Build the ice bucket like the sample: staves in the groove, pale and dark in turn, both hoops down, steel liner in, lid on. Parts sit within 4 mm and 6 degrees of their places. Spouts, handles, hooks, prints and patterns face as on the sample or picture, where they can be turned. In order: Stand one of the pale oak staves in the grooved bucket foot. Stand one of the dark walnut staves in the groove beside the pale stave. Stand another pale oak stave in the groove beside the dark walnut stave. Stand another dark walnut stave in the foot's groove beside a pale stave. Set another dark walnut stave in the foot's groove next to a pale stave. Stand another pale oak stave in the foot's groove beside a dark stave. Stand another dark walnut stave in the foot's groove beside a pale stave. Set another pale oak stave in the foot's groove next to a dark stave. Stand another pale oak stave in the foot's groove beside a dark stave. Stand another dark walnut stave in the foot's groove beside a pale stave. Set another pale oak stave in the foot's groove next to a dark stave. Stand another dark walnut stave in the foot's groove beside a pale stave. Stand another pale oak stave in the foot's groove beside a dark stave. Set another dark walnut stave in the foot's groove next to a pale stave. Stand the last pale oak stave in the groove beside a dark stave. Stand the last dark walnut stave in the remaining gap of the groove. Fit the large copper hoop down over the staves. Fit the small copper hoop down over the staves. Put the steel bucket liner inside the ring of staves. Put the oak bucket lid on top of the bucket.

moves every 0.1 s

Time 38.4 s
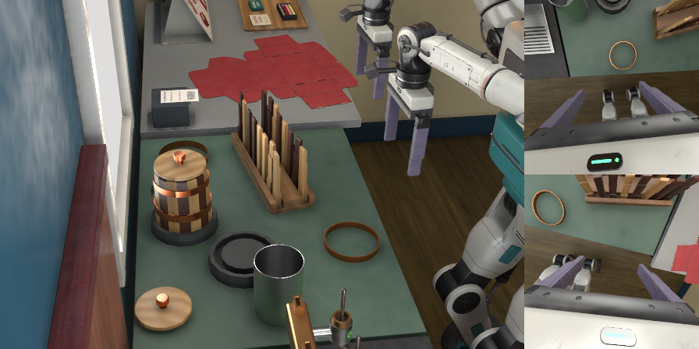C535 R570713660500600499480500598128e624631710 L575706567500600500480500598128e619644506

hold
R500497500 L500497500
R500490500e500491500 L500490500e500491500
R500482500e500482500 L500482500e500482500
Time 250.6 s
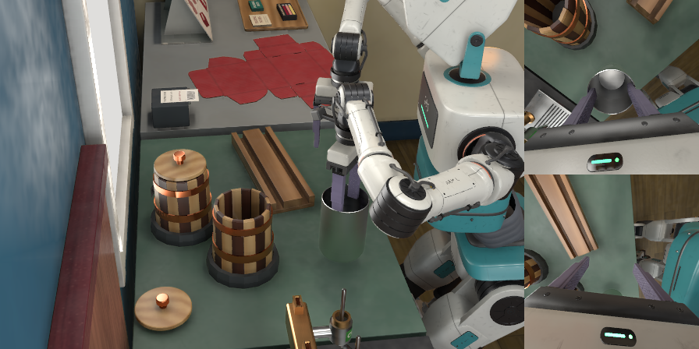C535 R548732615500600500598500481104e568645686 L546735560500600500552500586073e558679487

B500500495
L500500501 B501500493
B501500492
B501500490
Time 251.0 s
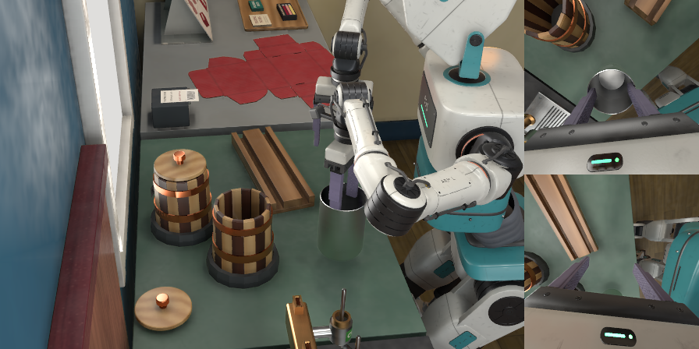C535 R549732617500600500598500479104e570645687 L545735562500600500553500585073e555679489

B502500488
B502500486
B502500485
B502500485
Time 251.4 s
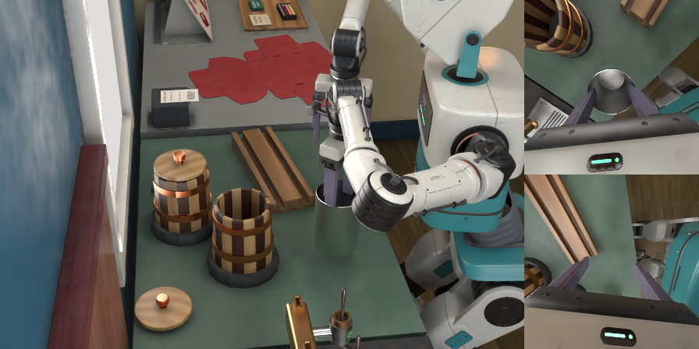C535 R549732620500600500597500475104e573645689 L543735566500600500557500582073e550679492

B502500484
B502500483
L500499500 B503500483
B503500484
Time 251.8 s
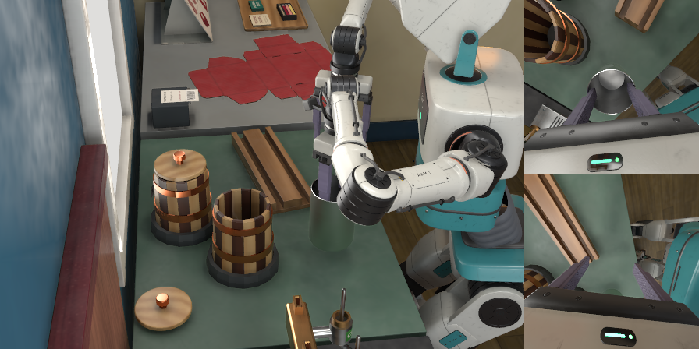C535 R549732625500600500595500470104e576645692 L541735570500600500561500579073e544679496

B502500484
B502500485
B502500486
B502500488
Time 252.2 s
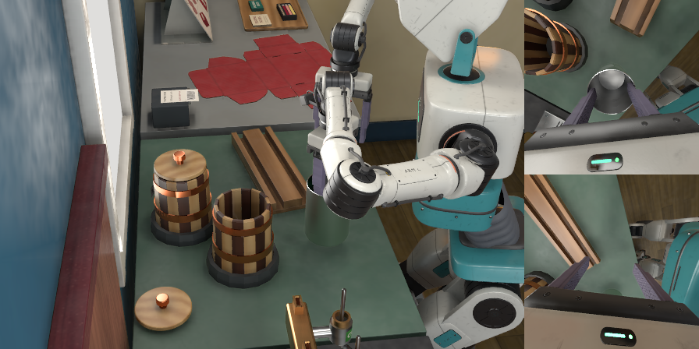C535 R549732628500600500594500465104e580645695 L538735575500600500565500576073e538679501

B501500489
B501500491
B501500493
B501500495
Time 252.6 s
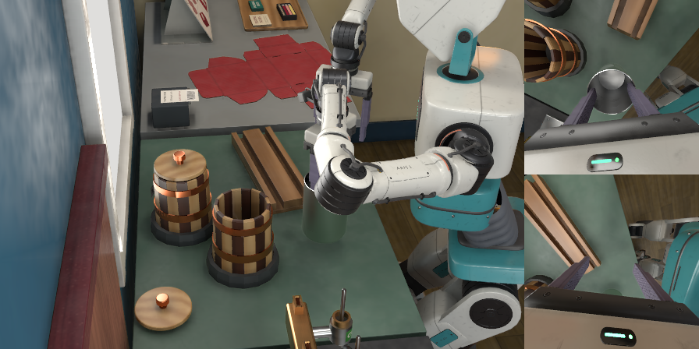C535 R550732631500600500593500463104e582645696 L537735577500600500567500574073e535679503

B501500497
hold
B500500497
B500500494
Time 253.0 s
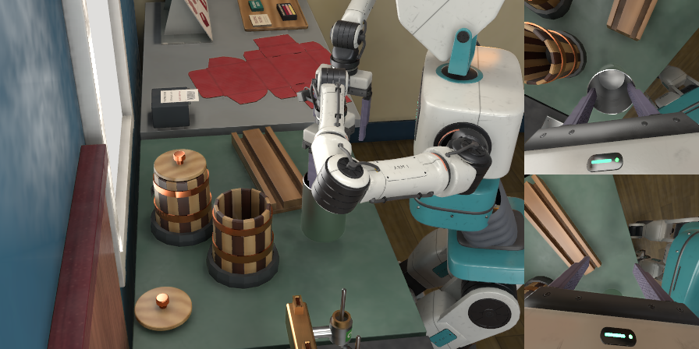C535 R550732631500600500593500462104e583645696 L537735578500600500567500574073e534679504

B501500491
B502500489
B502500486
B502500485
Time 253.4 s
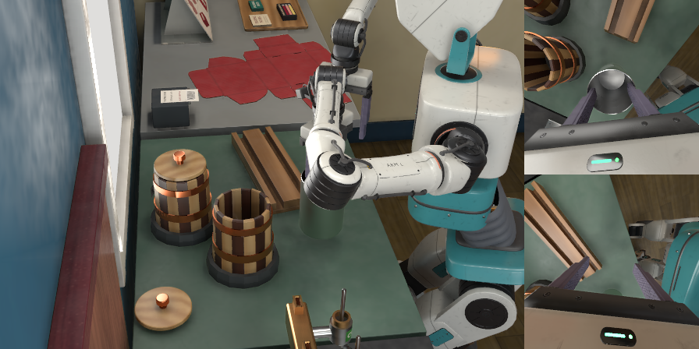C535 R550732634500600500591500459104e585645698 L536735581500600500570500572073e530679507

B502500484
B502500485
B502500486
B502500487
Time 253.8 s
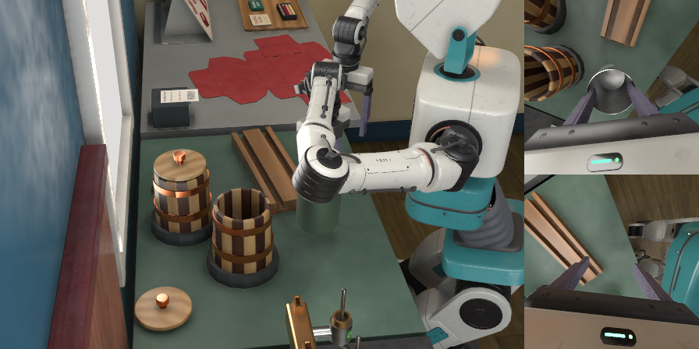C535 R551732638500600500589500455104e589645700 L534735586500600500573500568073e525679512

B502500489
B501500492
B501500495
hold
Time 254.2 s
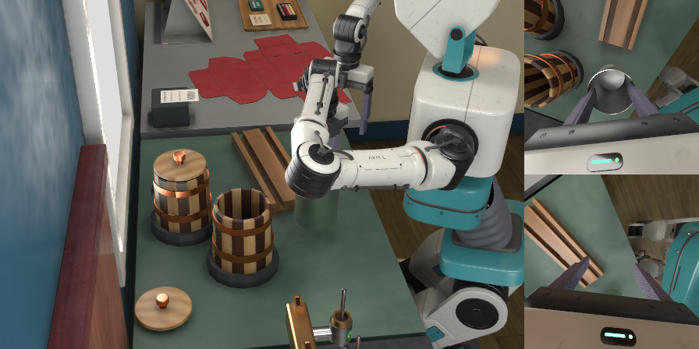C535 R552732640500600500588500452104e591645701 L533735588500600500575500566073e523679515

hold
hold
L500494500
L500485500
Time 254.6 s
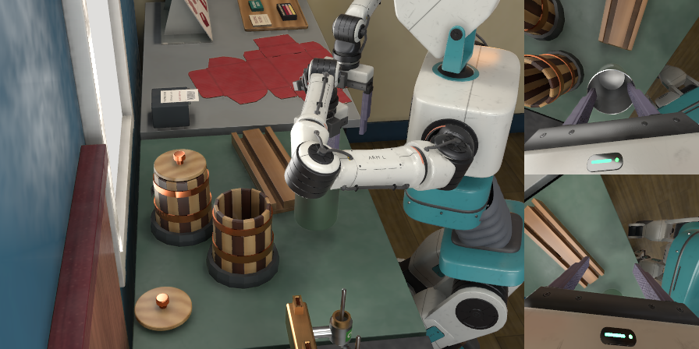C535 R552732640500600500588500452104e591645701 L533735588500600500575500566073e523679515

L500472500
L500460500
L497450498e507474503
L491445494e516463498
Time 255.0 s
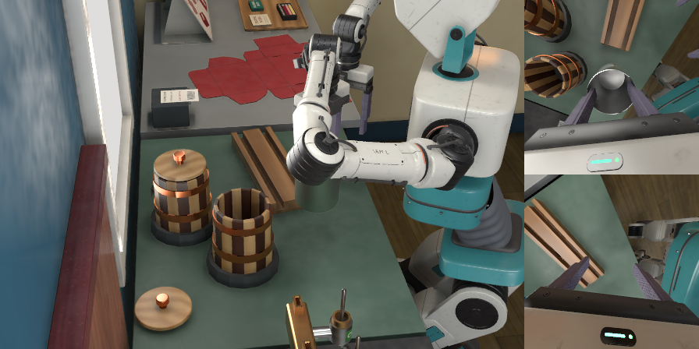C535 R552732640500600500588500452104e591645701 L532718588500600500575500566073e524671516

L480448488e522461491
L470455482e522469489
L460469476e520478487
L453483471e518486487
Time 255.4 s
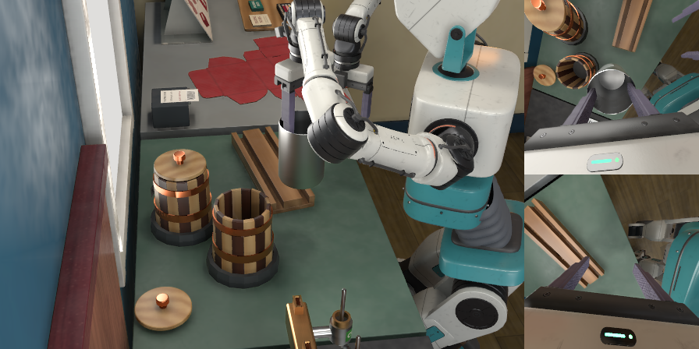C535 R552732640500600500588500452104e591645701 L520699581501600500575500566073e533657512

L449493469e510496489
L449500469e504500493
L454504472e501502497
L461503477e498504500
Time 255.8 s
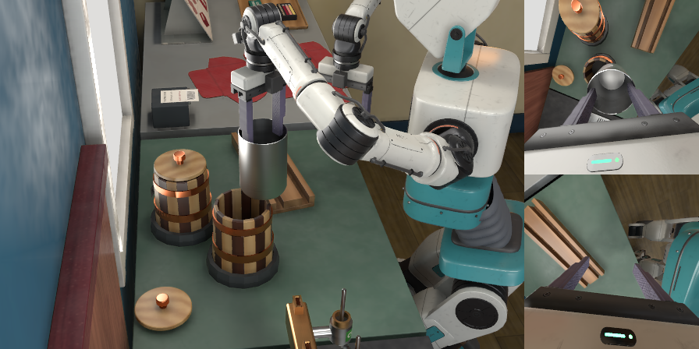C535 R552732640500600500588500452104e591645701 L498698568501600500575499566073e536656509

L473502484
L484502491
L492501496
hold
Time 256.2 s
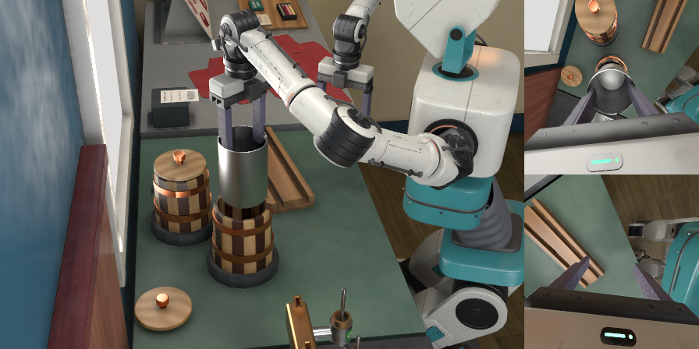C535 R552732640500600500588500452104e591645701 L490698563500600500575500566073e535658509

hold
hold
L500503501
L500507501
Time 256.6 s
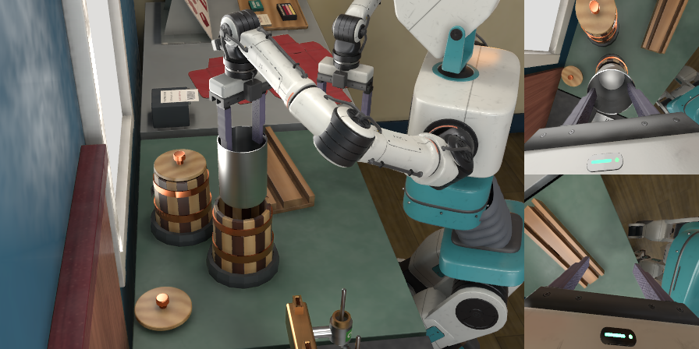C535 R552732640500600500588500452104e591645701 L490699563500600500575500566073e535658509

L499510500
L499511500
L499511500
L500511500
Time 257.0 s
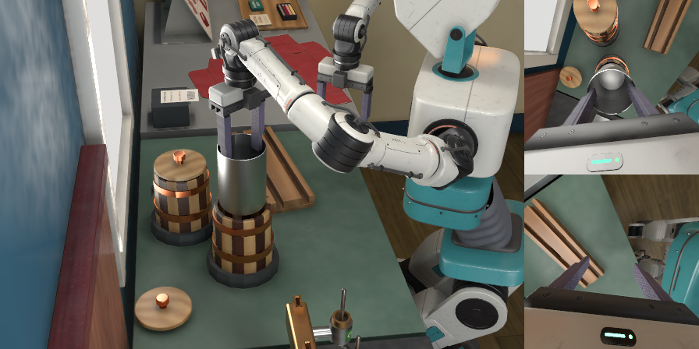C535 R552732640500600500588500452104e591645701 L489704563500600500575500566073e534660508

L500510500
L500509501
L500505500
hold
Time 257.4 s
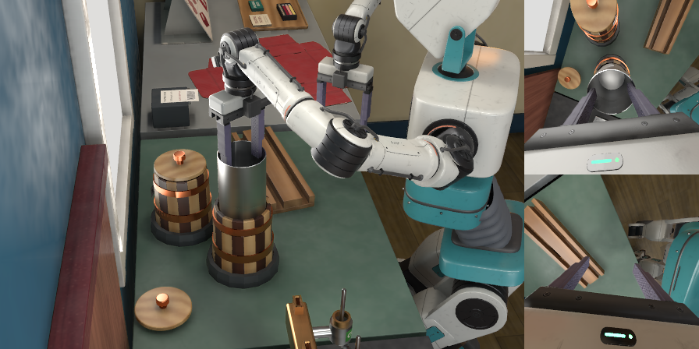C535 R552732640500600500588500452104e591645701 L489708563500600500575500566073e534662507

hold
hold
L500505501
L500512501
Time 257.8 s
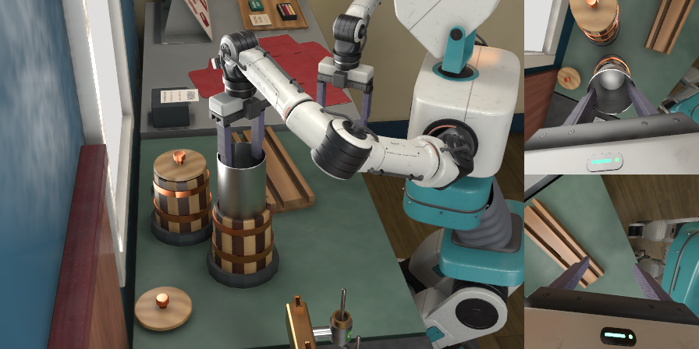C535 R552732640500600500588500452104e591645701 L489710563500600500575500566073e534662506

L500522500e500506495
L500530500e500508493
L501534500e499511493
L501534500e499513493
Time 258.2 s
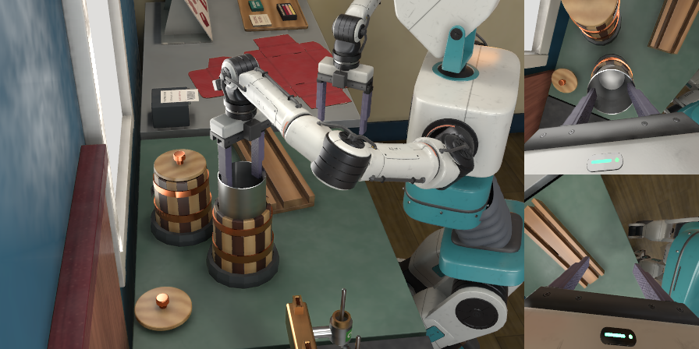C535 R552732640500600500588500452104e591645701 L489723563500600500575500566073e533666504

L501534500e498513495
L500533500e498512495
L500529500e499509496
L501523499
